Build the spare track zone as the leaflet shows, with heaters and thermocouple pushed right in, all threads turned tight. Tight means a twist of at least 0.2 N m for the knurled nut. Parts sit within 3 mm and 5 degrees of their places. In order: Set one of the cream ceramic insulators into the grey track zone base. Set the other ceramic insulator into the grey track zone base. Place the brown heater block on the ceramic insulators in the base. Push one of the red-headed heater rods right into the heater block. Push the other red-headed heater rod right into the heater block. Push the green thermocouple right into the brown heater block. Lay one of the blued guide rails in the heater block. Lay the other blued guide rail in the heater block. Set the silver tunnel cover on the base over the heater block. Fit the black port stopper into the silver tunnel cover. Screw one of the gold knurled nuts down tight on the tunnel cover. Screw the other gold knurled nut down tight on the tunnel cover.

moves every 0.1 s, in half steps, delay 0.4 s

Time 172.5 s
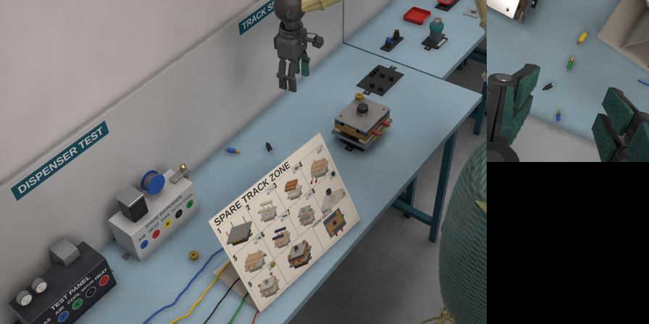C544 R509767601500600500451500413066e626689615

R455520401499476502500e432502469
R450520405500474500500e425506465
R440520410500474500500e417510461
R431520415499474502500e416516460
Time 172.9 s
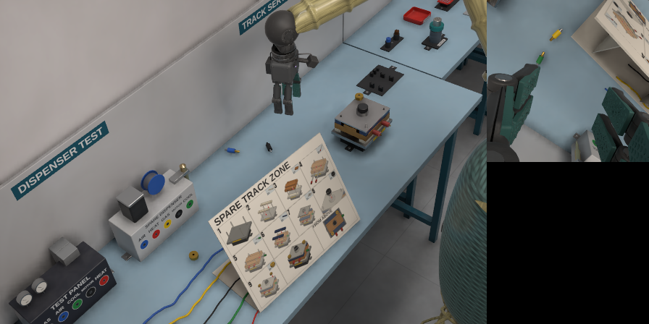C544 R502769578501600500469500405066e615687609

R424520422497474500500e413522457
R419520428499474502500e413528454
R413520436499476502500e411534453
R407520442499476502500e412540452
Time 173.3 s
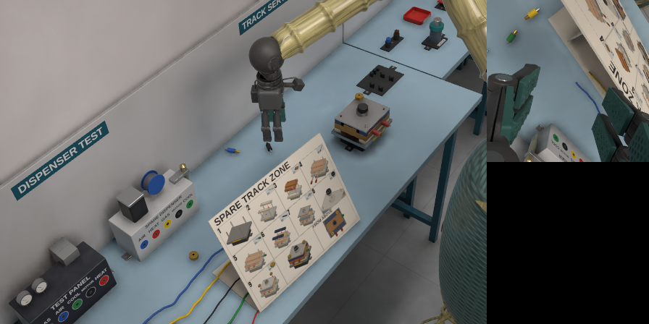C544 R491773557501600500488500401066e599688601

R404520450499476502500e414544450
R403522454500476503500e416550447
R404530458500474503500e418556446
R407540458499472502500e420562445
